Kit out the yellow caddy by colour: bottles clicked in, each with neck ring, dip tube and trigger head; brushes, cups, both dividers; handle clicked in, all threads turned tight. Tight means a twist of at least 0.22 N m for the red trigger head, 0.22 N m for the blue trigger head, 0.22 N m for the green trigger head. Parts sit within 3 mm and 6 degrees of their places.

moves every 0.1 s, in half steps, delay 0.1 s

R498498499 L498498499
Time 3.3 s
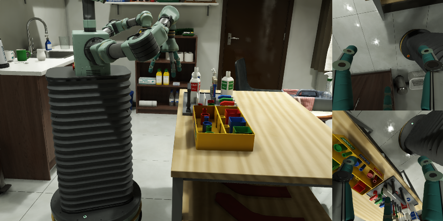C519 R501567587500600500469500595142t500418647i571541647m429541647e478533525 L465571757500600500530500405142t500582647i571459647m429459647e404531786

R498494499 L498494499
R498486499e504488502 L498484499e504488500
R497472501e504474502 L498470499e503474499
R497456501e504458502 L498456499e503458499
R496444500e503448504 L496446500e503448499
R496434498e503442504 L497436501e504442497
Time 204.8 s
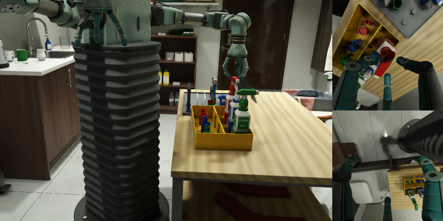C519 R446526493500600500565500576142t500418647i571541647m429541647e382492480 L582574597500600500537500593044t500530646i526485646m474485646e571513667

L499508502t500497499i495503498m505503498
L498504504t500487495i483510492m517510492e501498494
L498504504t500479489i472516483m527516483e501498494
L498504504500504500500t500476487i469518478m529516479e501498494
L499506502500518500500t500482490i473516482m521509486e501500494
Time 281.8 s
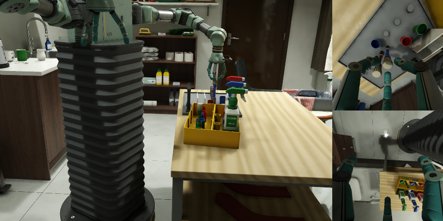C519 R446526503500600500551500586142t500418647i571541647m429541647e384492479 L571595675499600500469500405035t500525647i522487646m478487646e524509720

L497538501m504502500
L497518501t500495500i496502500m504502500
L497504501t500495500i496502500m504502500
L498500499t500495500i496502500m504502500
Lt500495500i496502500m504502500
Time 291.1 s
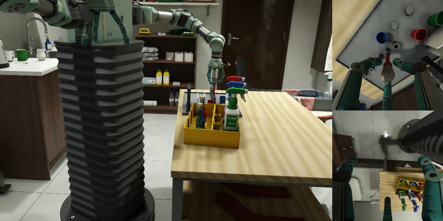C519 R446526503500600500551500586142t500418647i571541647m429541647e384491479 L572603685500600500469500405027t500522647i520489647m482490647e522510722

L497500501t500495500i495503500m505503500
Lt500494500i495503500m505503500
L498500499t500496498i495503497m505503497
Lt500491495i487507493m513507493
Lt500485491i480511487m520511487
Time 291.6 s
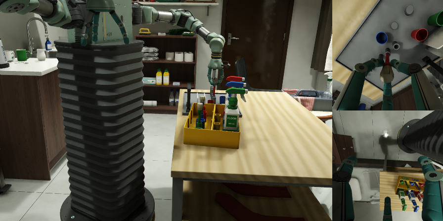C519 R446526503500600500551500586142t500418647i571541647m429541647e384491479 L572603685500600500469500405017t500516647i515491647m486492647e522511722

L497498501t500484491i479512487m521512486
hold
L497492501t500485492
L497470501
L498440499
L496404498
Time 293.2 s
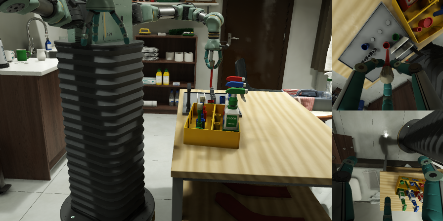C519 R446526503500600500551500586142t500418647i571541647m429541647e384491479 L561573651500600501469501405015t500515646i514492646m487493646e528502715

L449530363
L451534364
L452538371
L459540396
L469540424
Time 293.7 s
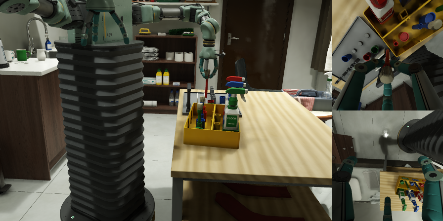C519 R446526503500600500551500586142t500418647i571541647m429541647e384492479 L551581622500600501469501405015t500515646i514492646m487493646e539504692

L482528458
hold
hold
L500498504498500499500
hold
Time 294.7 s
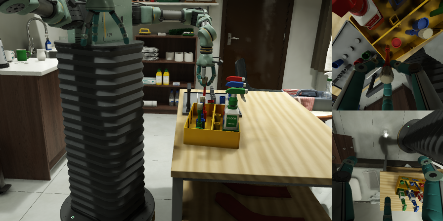C519 R446526503500600500551500586142t500418647i571541647m429541647e384492479 L548588614501600500469501405015t500515646i514492646m487493646e542508682

L498566504
L499568502
L499558502
L499544502
L498524504
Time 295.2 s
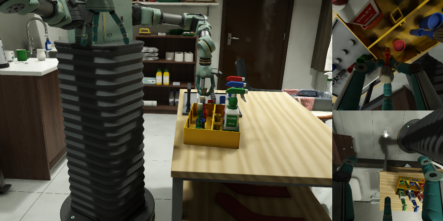C519 R446526503500600500551500586142t500418647i571541647m429541647e384492479 L548602614502600501469501405015t500515646i514492646m487493646e542516679

L498510504
Lt500486493i479511487m520511487
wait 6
Lt500493496i489506494m511506494
L499496502t500499500i499500500m501500500
Lt500501500i501499500m499499500
L499490502t500502500i502499500m498499500
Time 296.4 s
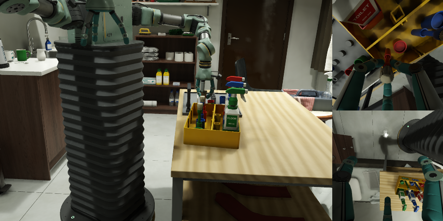C519 R446526503500600500551500586142t500418647i571541647m429541647e384492479 L548604614502600501469501405017t500516647i515491647m486492647e542518679

L498468504t500504499i503498499m497499499
L498440504t500499499i499501499m501501499
L500406504t500507500i506497500m493496500
L505388512t500514500i511493500m487492500
L520398538500504500500
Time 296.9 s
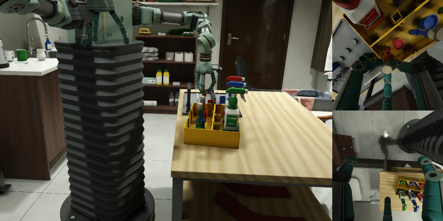C519 R446526503500600500551500586142t500418647i571541647m429541647e384492479 L548594615502600501469501405027t500521646i519489646m481490646e542513681

L538430568499508502500t500508500i507496500
L554484598499512502500m497498500
L562528611501512503500
L566556618502514501500
L567566616502514501500
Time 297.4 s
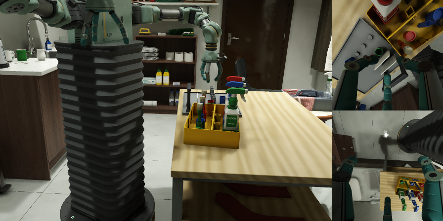C519 R446526503500600500551500586142t500418647i571541647m429541647e384492479 L558586631501600500463500407049t500532646i528484646m471483646e538506694

L567566616500514500500
L565566615500514500500
L564566617500514500500
L565564615500514500500
L565564615500514500500
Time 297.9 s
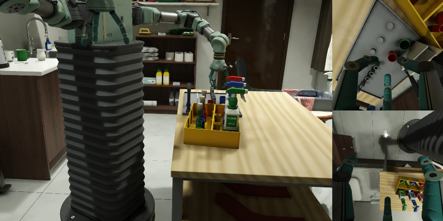C519 R446526503500600500551500586142t500418647i571541647m429541647e384492479 L572601656500600500453500412049t500532646i528484646m471483646e533512706

L563560610500512500500
L553552595501510498500e503522490
L542540573499508497500e505518487
L524522543499506497500e503516490
Le501510494
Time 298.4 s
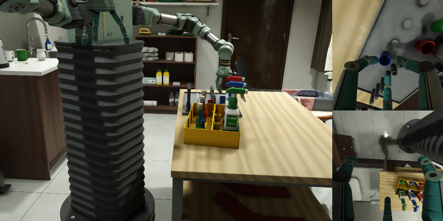C519 R446526503500600500551500586142t500418647i571541647m429541647e384491479 L584613677500600500446500416049t500532646i528484646m471483646e532517707

hold
L497496501
hold
L497500501
L497516501
L498532499
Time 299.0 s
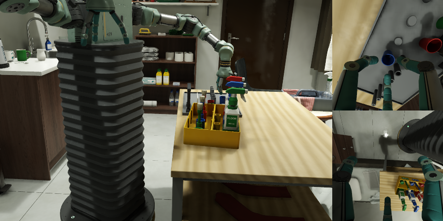C519 R446526503500600500551500586142t500418647i571541647m429541647e384491479 L585614678500600500446500416049t500532646i528484646m471483646e531518707

L496546498
L496546498t500497500i497502500m503502500
L497534501t500496500i496502500m504502500
L497516501i496502500m504502500
L498504499t500496500i496502500m504502500
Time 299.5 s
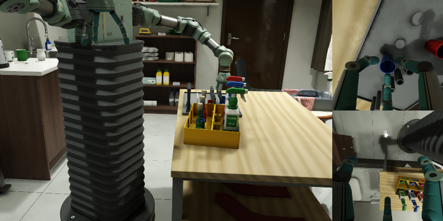C519 R446526503500600500551500586142t500418647i571541647m429541647e384491479 L585623678500600500446500416045t500530646i526485646m474485646e532524704

L498500499500500500500t500496500i496502500m504502500
Li496502500m504502500
Lt500496500i496502500m504502500
Lt500501500i500501500m500501500
Lt500498499i496503498m504503498
Lt500494498i492505496m508505496
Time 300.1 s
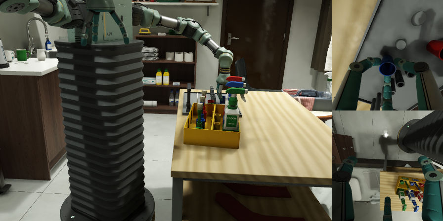C519 R446526503500600500551500586142t500418647i571541647m429541647e384491479 L585624678500600500446500416035t500525646i522487647m478487647e532524703

Lt500491497i489506495m511506495
Li490505496
L496496500
hold
hold
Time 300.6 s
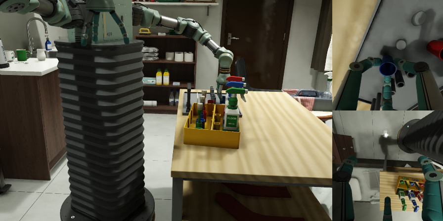C519 R446526503500600500551500586142t500418647i571541647m429541647e384491479 L585624678500600500446500416032t500524646i521489646m479488646e532524703

hold
L497468501
L496434498
L491396491500498500500
L482376479500496500500
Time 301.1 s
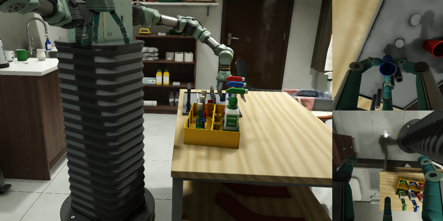C519 R446526503500600500551500586142t500418647i571541647m429541647e384491479 L585617678500600500446500416032t500524646i521489646m479488646e532522705

L472368464500492500500
L462372449500488500500
L450384429500482500500
L436396413502478501500
L427412396501476503500
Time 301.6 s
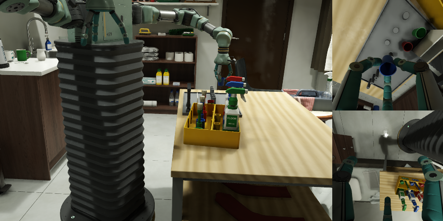C519 R446526503500600500551500586142t500418647i571541647m429541647e384491479 L578591668501600500453500412032t500524646i521489646m479488646e529509713

L419428385499474502500
L414446378499472502500
L410460373500470500500e535482435
L410468373500470500500
L411474372500468500500m509506496
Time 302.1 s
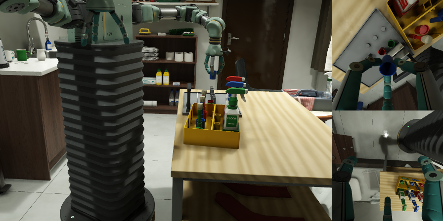C519 R446526503500600500551500586142t500418647i571541647m429541647e384491479 L561578642501600500472500404032t500524646i521489646m479488646e533504707

L412476368499468502500
L416478365499468502500
L423478362499468502500
L430478361500468500500
L444478356498468499500
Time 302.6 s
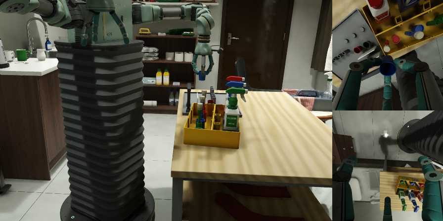C519 R446526503500600500551500586142t500418647i571541647m429541647e384491479 L543574613500600500495500400032t500524646i521489646m479488646e541502685

L459482354498470499500
L484502354497472501500
L503528365499476502500
L513574393499480502500
L513612425498486499500
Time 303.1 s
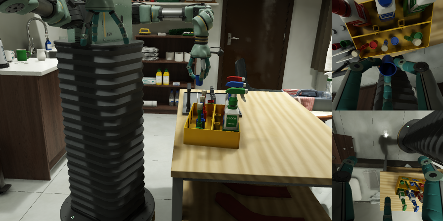C519 R446526503500600500551500586142t500418647i571541647m429541647e384491479 L538574581500600501516501401032t500524646i521489646m479488646e544504654

L509640459
L506648481
L502632496
L501606503498500499500
L501562503
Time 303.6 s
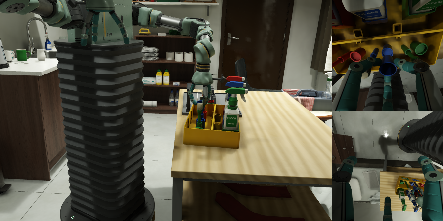C519 R446526503500600500551500586142t500418647i571541647m429541647e384491479 L540603573500600500521500402032t500524646i521489646m479488646e540522641

hold
L501506503
hold
hold
hold
hold
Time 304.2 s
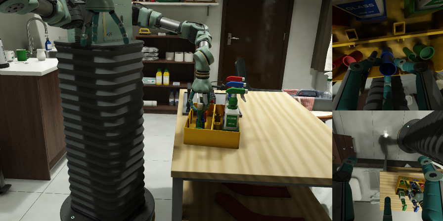C519 R446526503500600500551500586142t500418647i571541647m429541647e384491479 L540609573500600500521500402032t500524646i521489646m479488646e539528640

L500496504
hold
hold
L500498504t500492497i490504497m508506497
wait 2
L500508504498500499500
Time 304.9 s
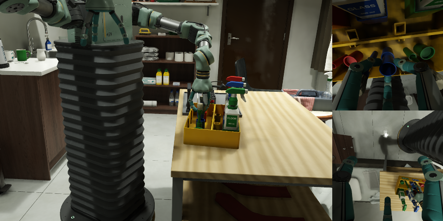C519 R446526503500600500551500586142t500418647i571541647m429541647e384491479 L540609573500600500521500402032t500524646i520488646m478488646e539528641

L500518504496500498500
L500528504
L498528504
L498520504498500499500m510506496
hold
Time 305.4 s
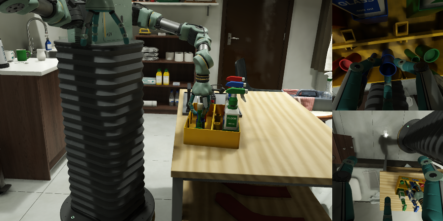C519 R446526503500600500551500586142t500418647i571541647m429541647e384491479 L540614573501600498521498402032t500524646i520488646m478488646e539531641

hold
hold
Lt500496498i496503498m505503498
L498498504t500499500i499500500m501500500
L499496502t500501500i501499500m499499500
L499490502
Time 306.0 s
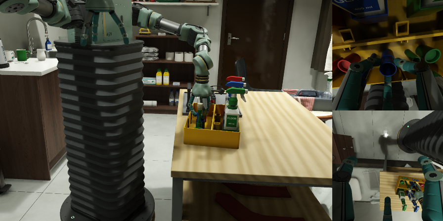C519 R446526503500600500551500586142t500418647i571541647m429541647e384491479 L540614573501600498521498402034t500525646i521488647m478488646e538531641

L499468502t500502500i501499500m498499500
L500438504t500503500i502499500m497499500
L502402505t500507500i507496500m495497500
L504378509t500505500i507497500
L509366516500502500500i505498500
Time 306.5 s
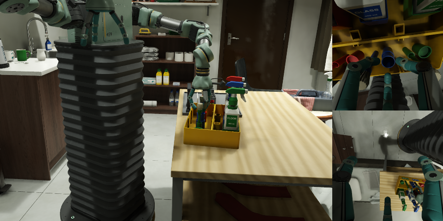C519 R446526503500600500551500586142t500418647i571541647m429541647e384491479 L541603574501600498521498402044t500531646i525485647m473485646e540526643

L519364528500506500500t500501500
L534374546499510502500
L550390566499514502500
L567426591500518500500
L579462609500522500500
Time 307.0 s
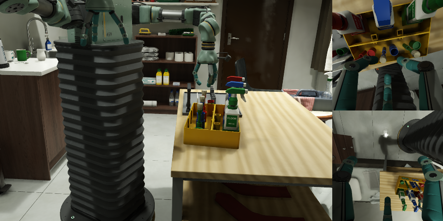C519 R446526503500600500551500586142t500418647i571541647m429541647e384491479 L547577582501600497515497401049t500533646i528483647m472484646e544508652

L582494625498524499500
L579512632498524499500
L564522637499526497500
L550524643499526497500
L532524647499526497500
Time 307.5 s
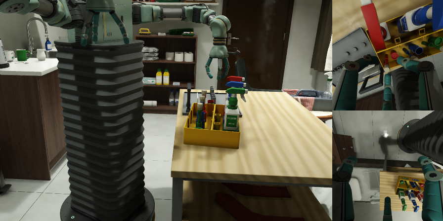C519 R446526503500600500551500586142t500418647i571541647m429541647e384491479 L564577609501600496496496400049t500533646i528483647m472484646e543504675

L515524652498526499500
L500530650498526499500
L490540647498524499500
L485562633501522498500
L485586615501518498500
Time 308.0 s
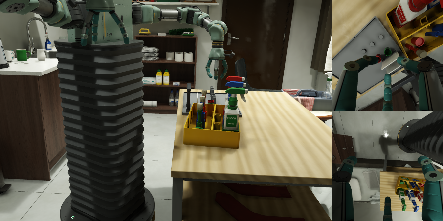C519 R446526503500600500551500586142t500418647i571541647m429541647e384491479 L566584641502600494477495403049t500533646i528483647m472484646e535506703

L489610587501514498500
L493624560500508500500
L495618534500504500500
L497596514500502500500
L497558505
